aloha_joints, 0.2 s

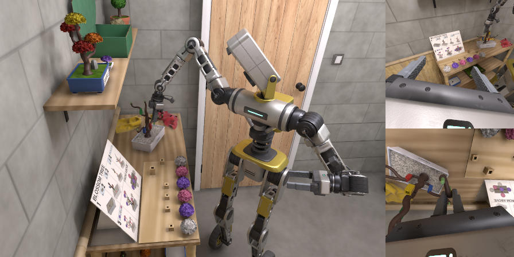R joints 12 136 -72 111 -37 26 163, 185 -591 244, 18 -9 -98, 46 89 0, 14. L joints -10 40 41 122 -58 87 -67, 327 275 384, 35 -92 -19, -91 -28 -31, 110. Torso joints 477. Base. Camera 1139 466 1034, -67 -54 -51, -64 77 3
[-0.170, 0.692, 0.714, 2.124, -1.006, 1.511, -1.166, 1.00, 0.206, 2.379, -1.254, 1.942, -0.638, 0.455, 2.839, 0.12, 0.477, 0.000, 0.000, 0.000]

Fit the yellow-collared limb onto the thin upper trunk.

[-0.169, 0.695, 0.715, 2.125, -1.004, 1.510, -1.162, 1.00, 0.140, 2.418, -1.287, 1.898, -0.447, 0.454, 2.806, 0.00, 0.476, 0.000, 0.000, 0.000]
